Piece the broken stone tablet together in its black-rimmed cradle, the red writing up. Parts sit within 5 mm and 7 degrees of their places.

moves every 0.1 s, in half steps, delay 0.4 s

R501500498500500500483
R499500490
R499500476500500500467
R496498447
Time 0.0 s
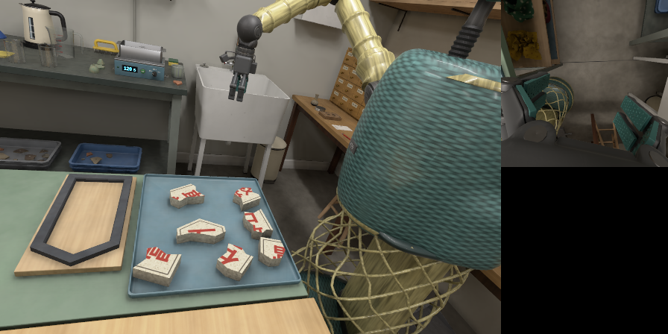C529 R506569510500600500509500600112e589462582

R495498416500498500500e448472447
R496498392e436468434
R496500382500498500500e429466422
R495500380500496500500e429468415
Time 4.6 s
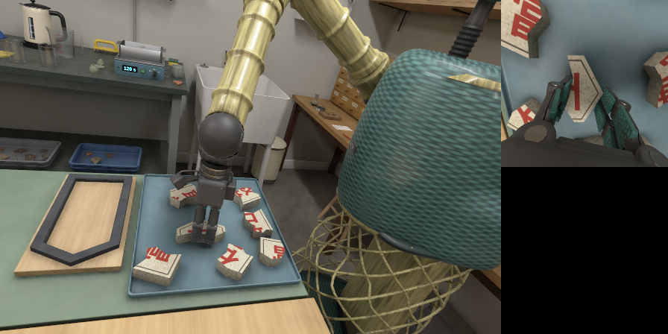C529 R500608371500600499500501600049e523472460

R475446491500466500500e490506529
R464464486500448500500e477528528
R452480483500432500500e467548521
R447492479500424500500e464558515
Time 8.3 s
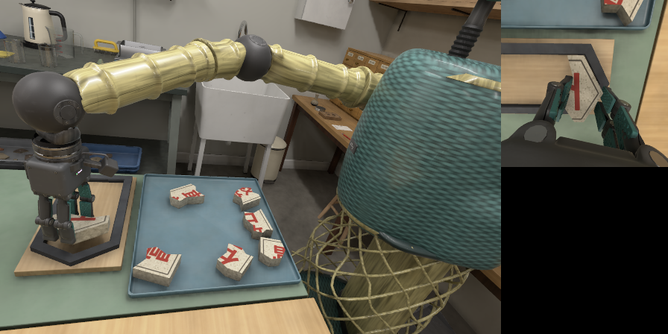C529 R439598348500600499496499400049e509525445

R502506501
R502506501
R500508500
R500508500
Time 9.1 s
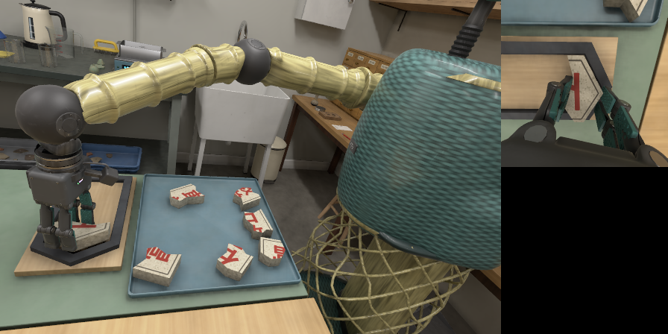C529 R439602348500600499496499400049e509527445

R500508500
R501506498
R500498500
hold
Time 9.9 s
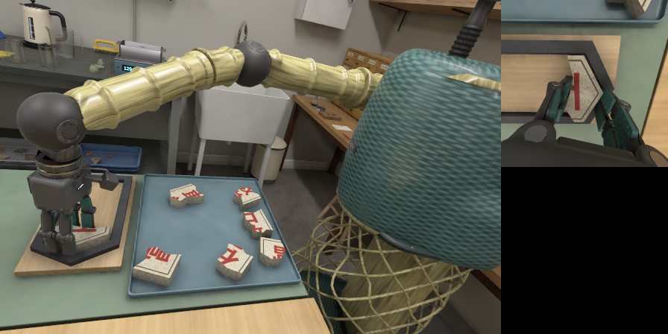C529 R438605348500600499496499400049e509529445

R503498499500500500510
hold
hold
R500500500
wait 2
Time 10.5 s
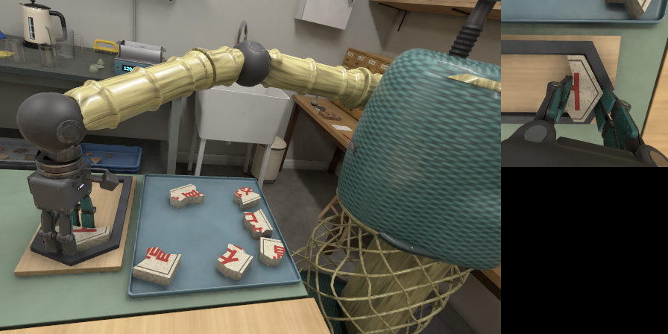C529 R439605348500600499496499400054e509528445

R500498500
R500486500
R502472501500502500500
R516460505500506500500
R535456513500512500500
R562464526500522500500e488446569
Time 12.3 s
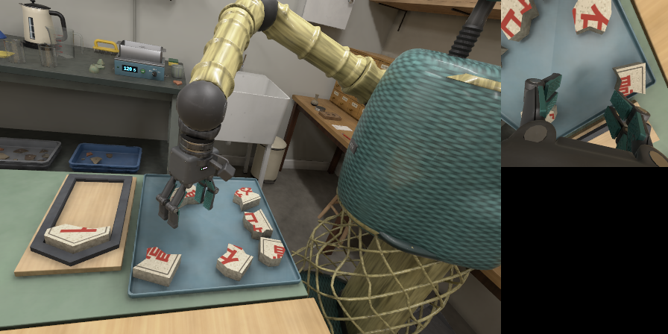C529 R493594369498600499434498425084e509496480

R591506533499532497500e517462506
R569510526499524497500e513474502
R546510518501516498500e507488497
R525508509501510498500e502498497
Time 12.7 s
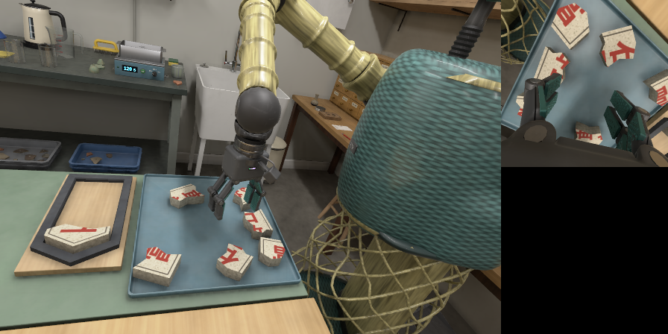C529 R518594378499600499414498449084e514484485

R509506501e499502497
Re498502499
hold
hold
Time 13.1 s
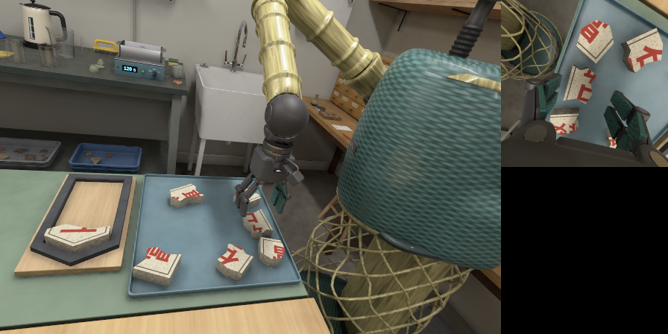C529 R531596383499600499407499464084e517477486

hold
R502512501
R502526501500500500487
R503536499
R503538499
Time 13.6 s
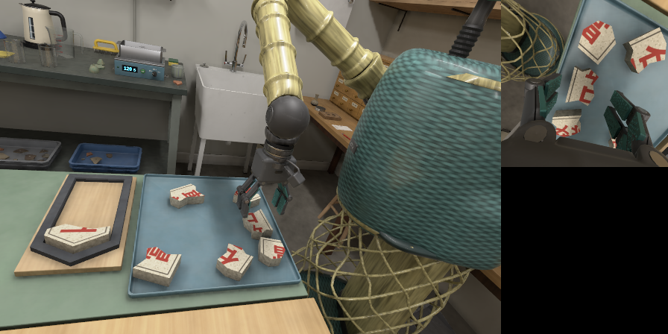C529 R531597383499600499406499465084e517477486

R503534499e490520489
R502528501
R499518502
hold
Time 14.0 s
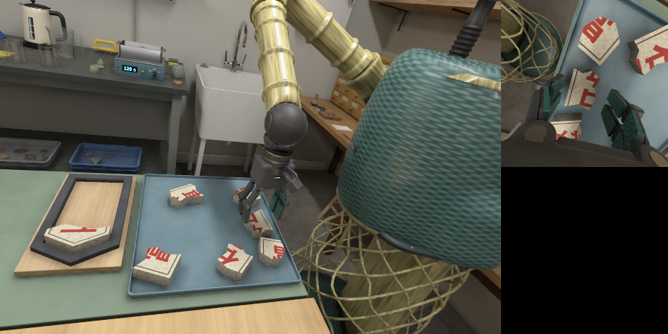C529 R532602384499600500406499465071e516479484

hold
R500500500500500500471
hold
hold
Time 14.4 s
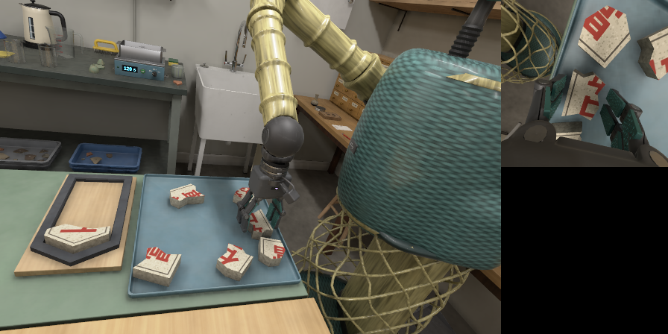C529 R532608384499600500406499465071e514482482

hold
hold
hold
R501486498
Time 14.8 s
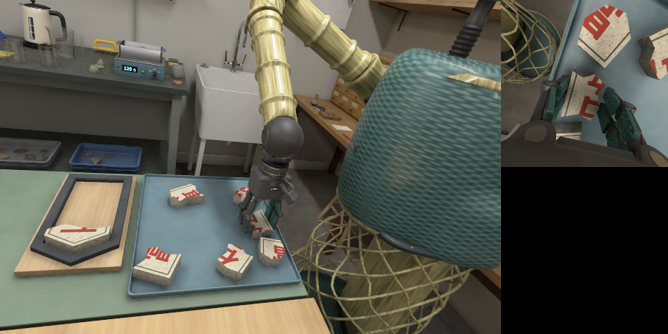C529 R532608384500600500406499465055e514482482

R500470500500502500500
R496454499500506500500e510480518
R485444497500514500500e512478522
R466448494500532500500
R447462489500548500500
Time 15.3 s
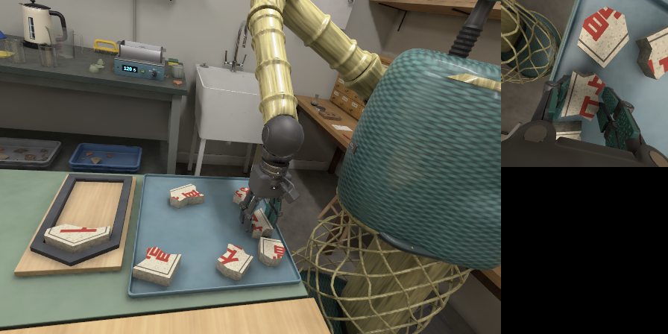C529 R532606383499600499406499465055e515482482

R432478484500562500500e506486494
R420488484500574500500e503494485
R417496484500578500500e504494479
R418498482499578502500e506492473
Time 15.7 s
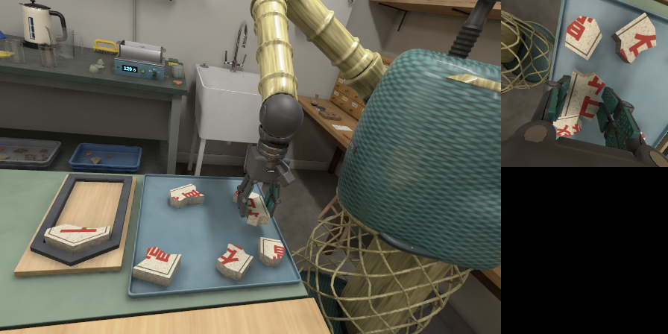C529 R527595383499600499402499482055e518476485

R417498481499576502500e505494470
R417498484499576502500e505496467
R417498484500578500500e504498464
R417496484500578500500e503500459
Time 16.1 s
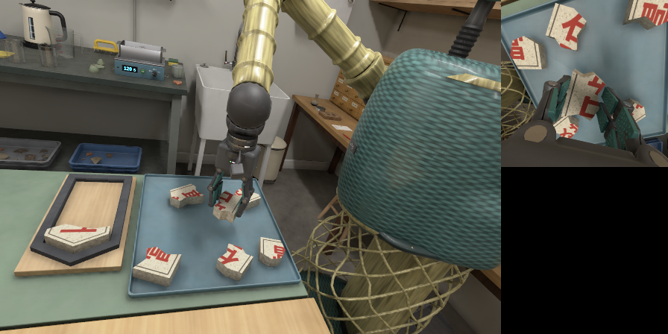C529 R507594378500600500410500545055e519474481

R417498481499578502500e503502459
R417498481501576503500e502506456
R417498484501576503500e502510453
R417498484499578502500e502512453
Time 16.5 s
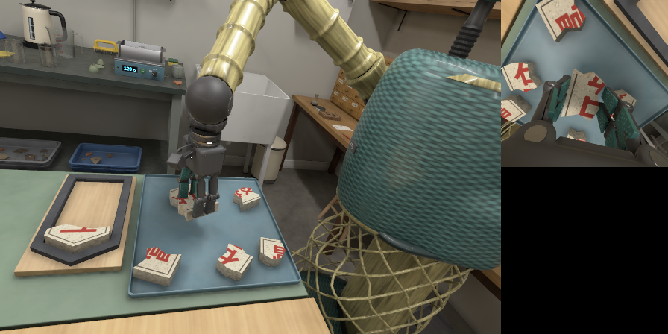C529 R488593375501600500451501587055e519474473

R418498482499576502500e500518452
R418498482499576502500e500522450
R417498484499578502500e496528447
R418498482501578503500e496534447
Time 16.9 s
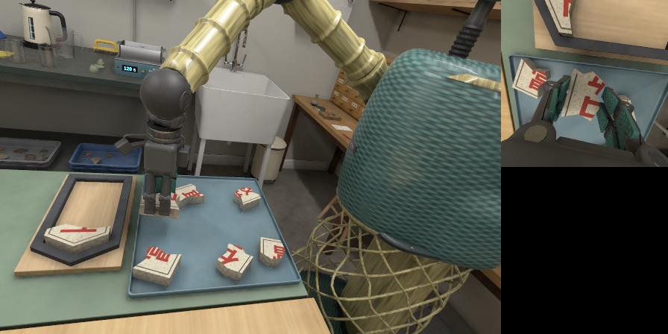C529 R470593371501600500508500600055e519477463

R418498482501578503500e491546451
R420500484499574502500e484560463
R426502485499568502500e480568475
R438506488499558502500e479568477
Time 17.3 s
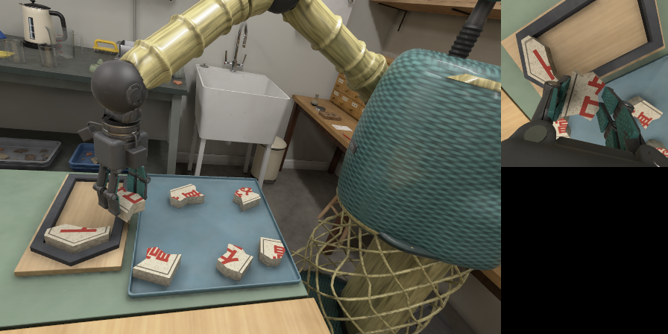C529 R453593367500600499557500582055e519482455

R458510492501542503500e489550481
R473510494502528501500e496536481
R486508496500514500500e502518487
Re501504496
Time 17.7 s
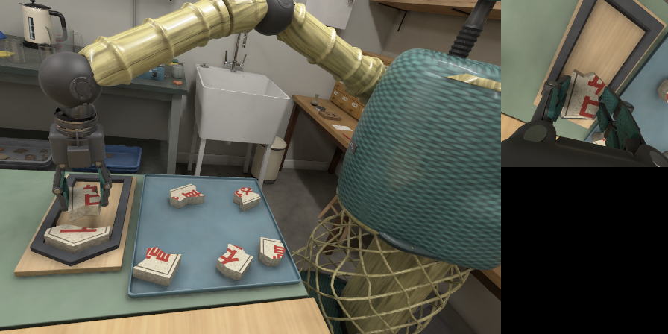C529 R437593364500600499591500541055e516495447

R502500501
R502500501
hold
hold
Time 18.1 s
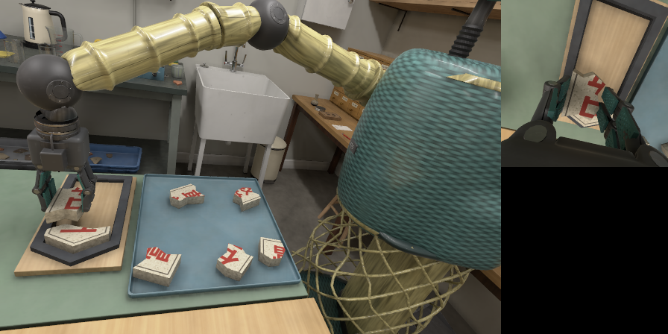C529 R431596362500600499597500523055e514503443

hold
hold
hold
R500500500
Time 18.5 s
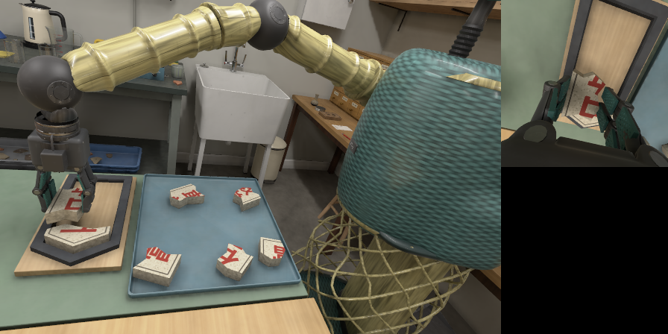C529 R431596363500600499597500524055e514503443

R499504502
R498508503
R499508502
R500508500
R502508501
R502508501
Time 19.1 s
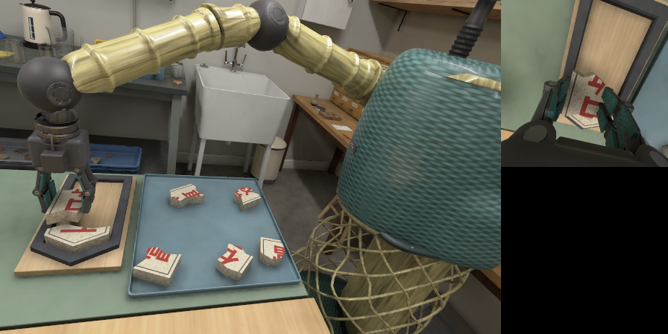C529 R431597363500600499597500524055e514504443

R501508498
R499508497
R499508497
R501508498
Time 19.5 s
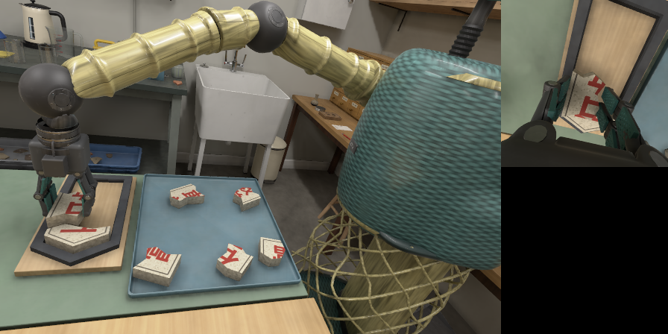C529 R431599363500600499597500524055e514505442

R503508499
R502508501
R500508500
R500508500
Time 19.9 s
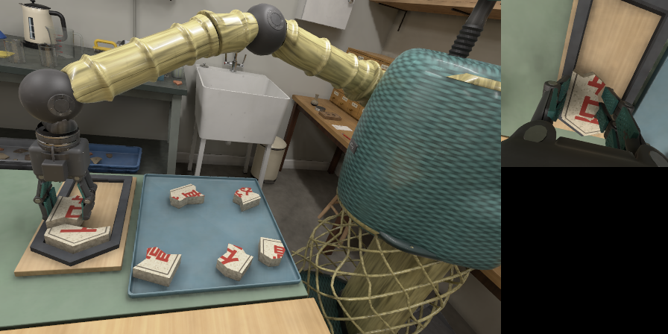C529 R431601363500600499597500524055e514507442

R500506500e496510507
R502506501e492514512
R502506501e492514512
R500506500e496510507
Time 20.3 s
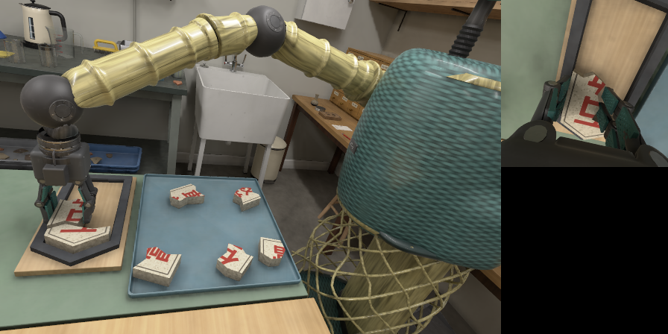C529 R431604363500600499597500524055e513508442

R500498500e501498498
hold
hold
hold
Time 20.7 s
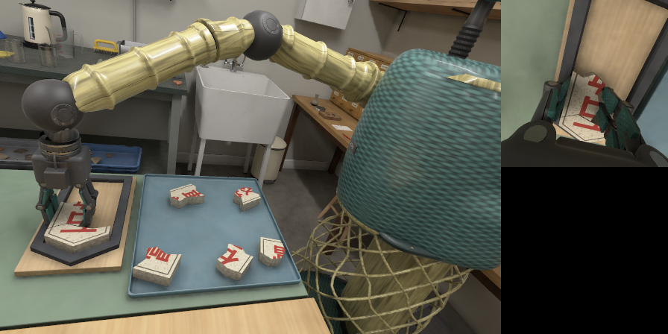C529 R431605363500600499597500524055e512511444

hold
hold
R500500500500500500510
R500500500500500500509
hold
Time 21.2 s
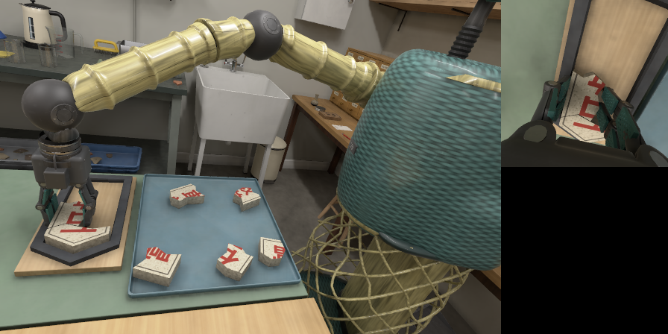C529 R431605363500600499597500524055e512510443

hold
hold
hold
R501486498
R503472499500498500500
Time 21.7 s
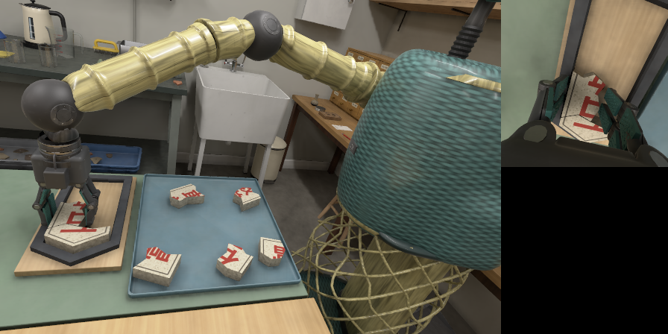C529 R431605363500600499597500524065e512510443

R513460506500492500500
R528456516500484500500
R552462529500468500500
R575472539500452500514e507418574
R594484547500440500500e506424585
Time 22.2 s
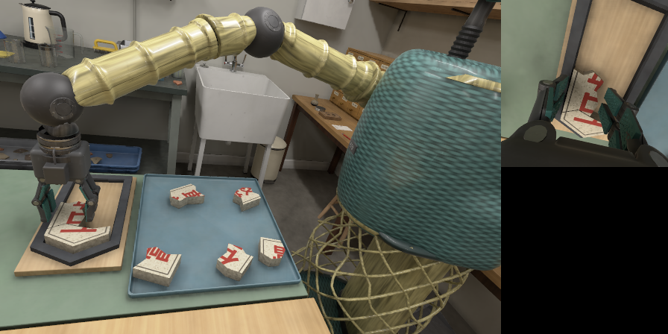C529 R432600363500600499596500526065e513506444

R602494552500436500525e507434588
R605500552501434498500e509446585
R606500553501432498500e510454580
R606500553502434497500e511462579
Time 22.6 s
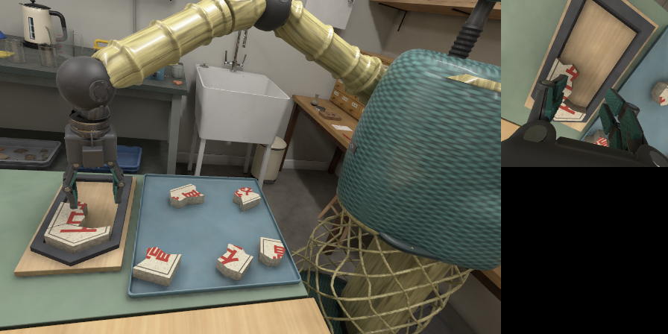C529 R444594370499600499586501551074e514493454

R606500553502434497500e512470577
R606502553501432498500e512474573
R606502553501434498500e512478570
R605500552502434497500e511482567
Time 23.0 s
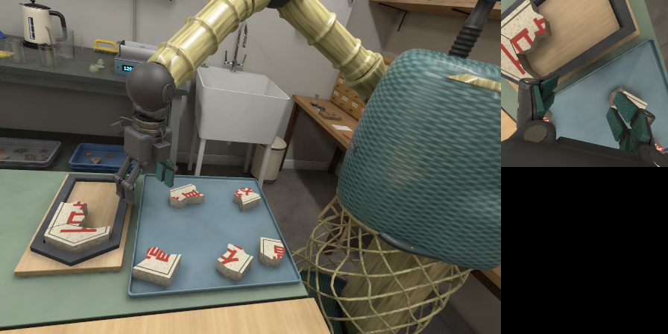C529 R467594381498600499551501586092e517479472

R605502552502434497500e512488565
R603502551501434498500e513490561
R602502552501436498500e512492558
R592502546501442498500e510496550
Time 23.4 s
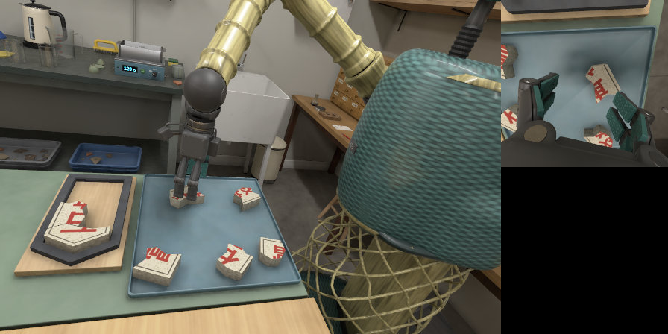C529 R490594393498600499503501600092e520472488

R579506540502450497500e506500538
R558512528502464497500e501504524
R538512518501476498500
R521510509501488498500
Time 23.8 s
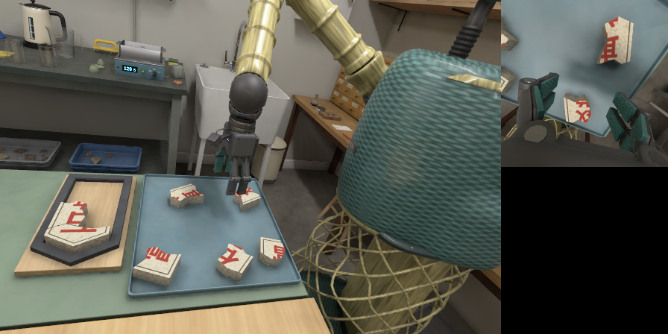C529 R513594404499600499455500589092e523469502

R508506503501496498500
R500502500
hold
hold
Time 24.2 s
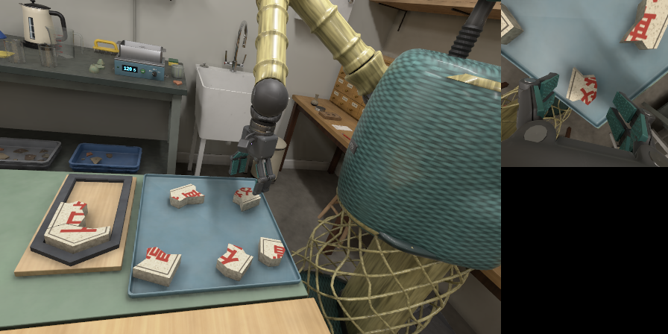C529 R524596410499600499435500576092e524469508

hold
R500514500
R498528499500500500487
R498536499e486520488
R498536499e486522488
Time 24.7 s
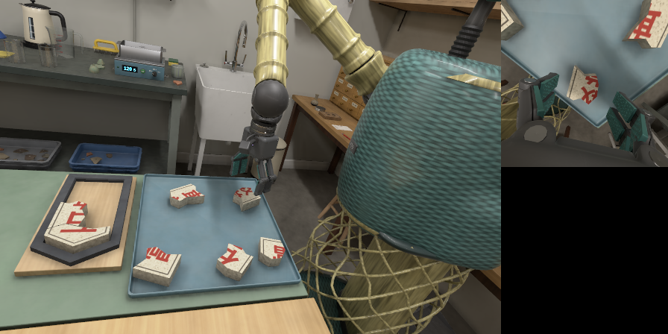C529 R524597410500600500434500575092e524469508

R500534500e487518487
R502528501e490512489
R501518498e493508493
R501508498
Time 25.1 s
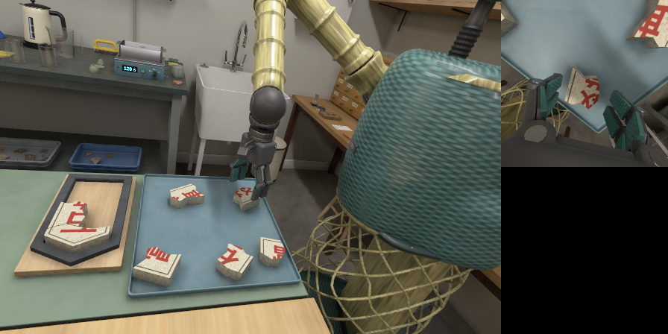C529 R524602410500600500434500575079e522472506

hold
hold
R500500500500500500471
hold
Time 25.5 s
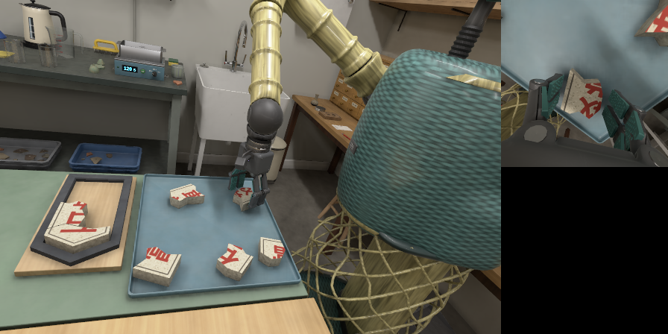C529 R524608410500600500434500575079e520475504

hold
hold
hold
hold
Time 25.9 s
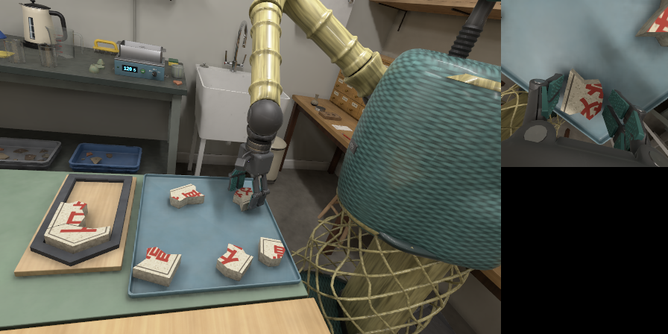C529 R524608410500600500434500575077e520475503

R500486500
R500470500500502500500
R492452497500506500500
R481442492500512500500e517478521
R457448486500526500500e511486512
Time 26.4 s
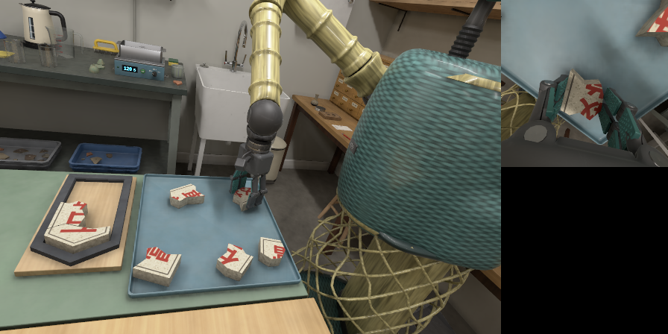C529 R524608410500600500434500575062e520475503

R429462480500542500500e505490496
R409478471500554500500e497498479
R395488467500564500500e492504464
R389494466499568502500e489508455
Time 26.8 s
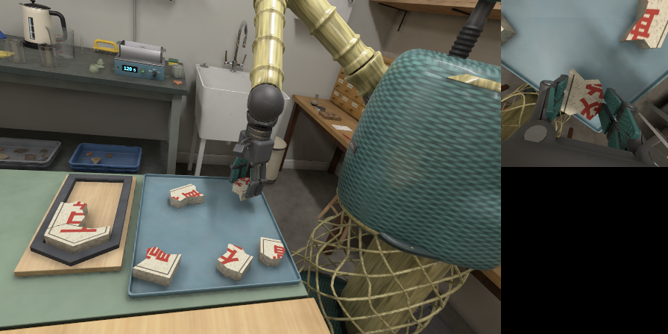C529 R521598409500600500440500580062e523470506

R390498467499568502500e487510451
R390500467501568503500e486514445
R389498466501566503500e485518442
R389500466499566502500e486522441
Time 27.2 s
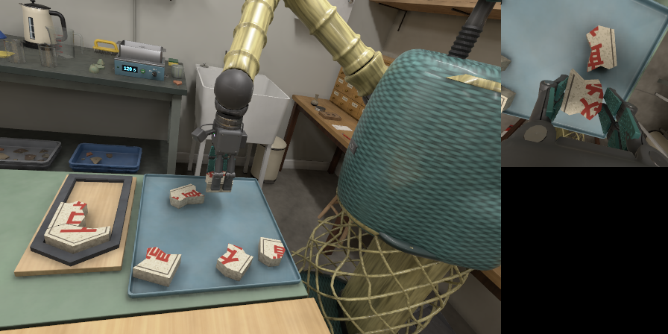C529 R500593402501600500479500598062e522470502

R389498466499568502500e486526438
R388498467501568503500e485530435
R390500467501568503500e484536432
R390500467501568503500e485542428
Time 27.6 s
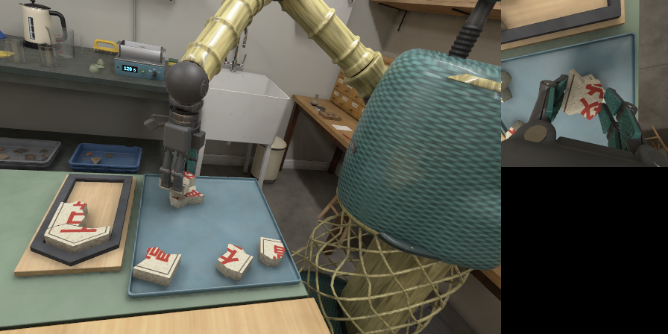C529 R473593394501600500536500593062e518475488

R390500467501566503500e487550425
R403502470499558504500e487552432
R419506474499550504500e489552440
R440508482501538503500
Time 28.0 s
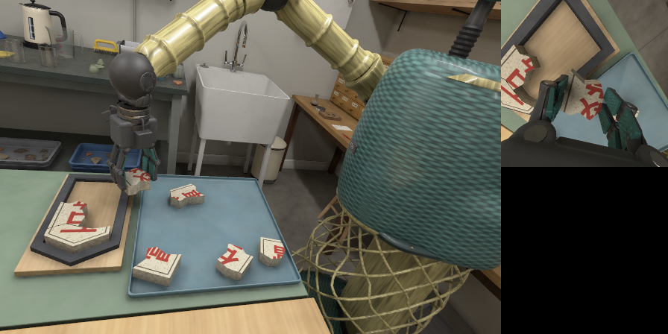C529 R451593388501600500574499567062e515482477

R460510488501524503500
R480508494499512502500
hold
R500500500
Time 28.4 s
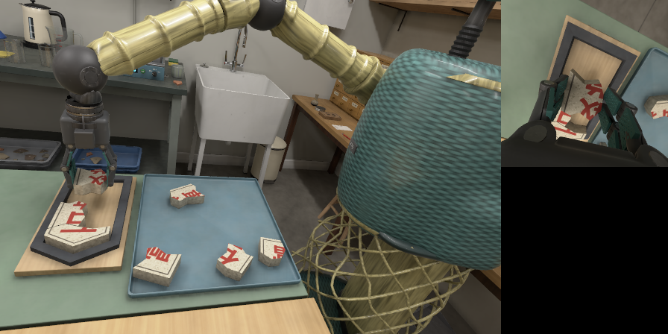C529 R431594381501600500595500531062e512494462

R501500498502500501500
R501500498
hold
hold
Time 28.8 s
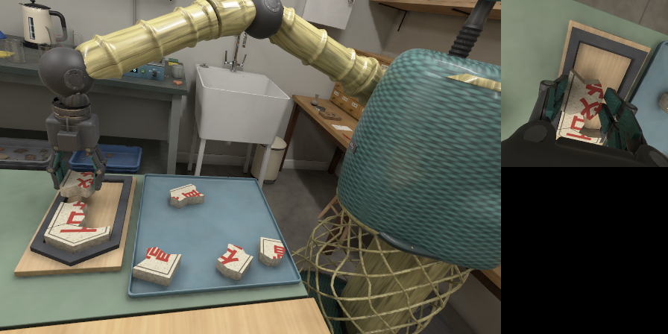C529 R427596380500600499597500524062e511499457

hold
hold
R501502498
R501506498
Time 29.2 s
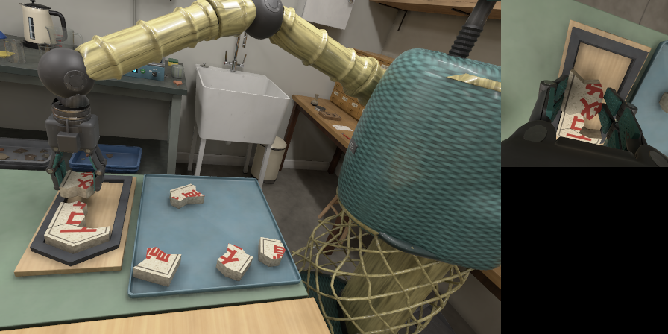C529 R427596380500600500597500524062e511499457

R500510500
R500510500
R500508500
R500508500
R501508498
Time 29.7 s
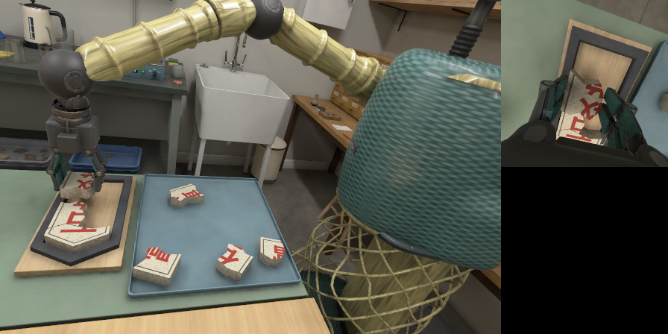C529 R427597380500600500597500524062e511500457

R501508498
R501508498
R501508498
R501508498
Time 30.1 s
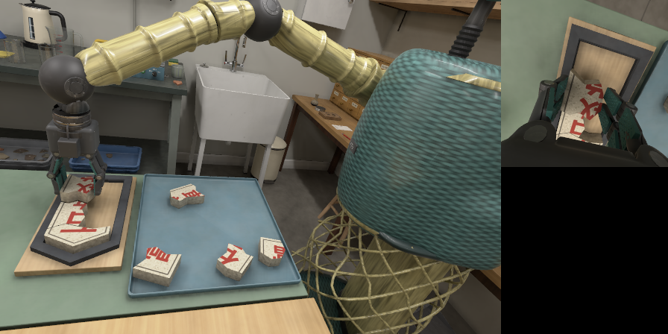C529 R427599380500600500597500524062e511500456

R500508500
R500508500
R500508500
R500506500
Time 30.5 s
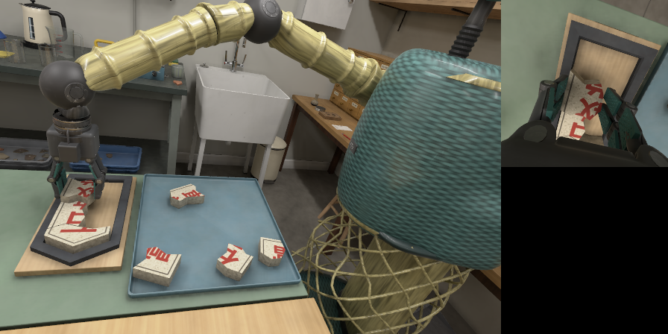C529 R427601379500600500597500524062e511502456

R501506498
R501506498
R500508500
R500504500
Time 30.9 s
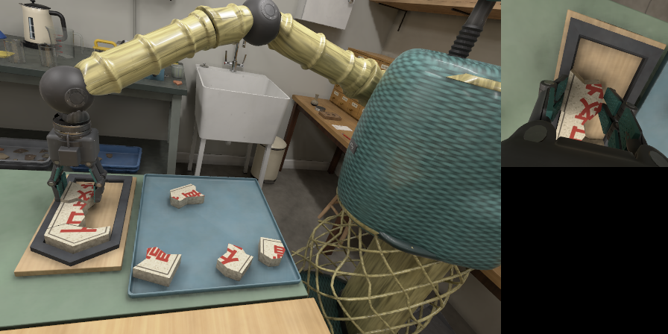C529 R427604379500600500597500524062e511503455

R500498500
hold
hold
hold
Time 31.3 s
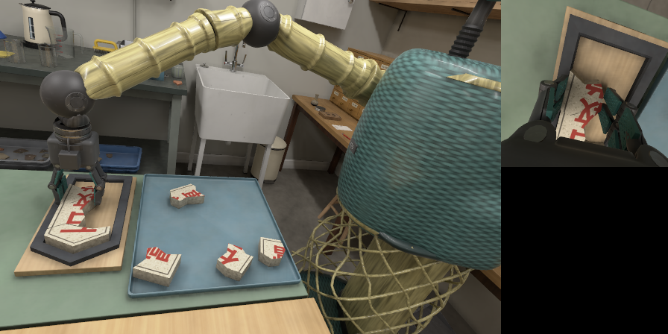C529 R427605379500600500597500524063e510504455

hold
hold
R502500501500500500510
hold
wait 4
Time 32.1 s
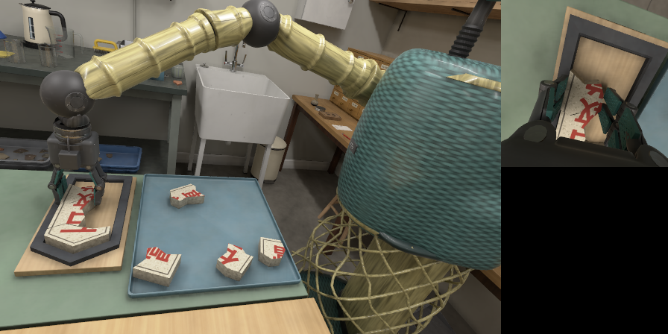C529 R427605379500600500597500524063e510504455

R500486500
R504470498
R516458494500496500500
R535454490500488500500
R563460481500478500500e516442520
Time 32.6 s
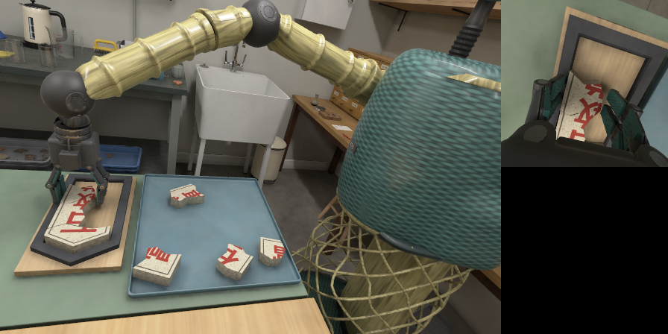C529 R427605379500600500597500524073e510504455

R589472474500470500510e517440521
R605486468500466500500
R612496463499462497516
R615500463499462497500e519456503
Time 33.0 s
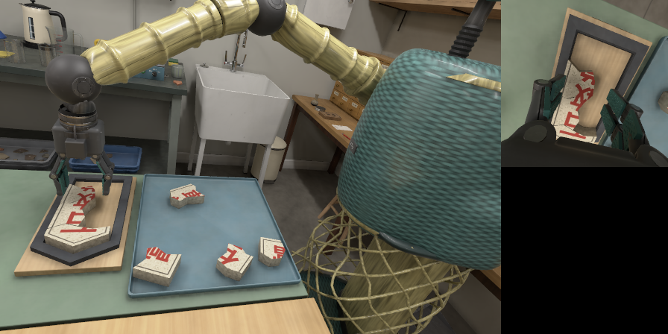C529 R435595377499600500595501533073e513493457

R616500466501462498500e518462502
R617500464501460498500e518466498
R618500462499460497500e520470491
R616500461499462497500e519472489
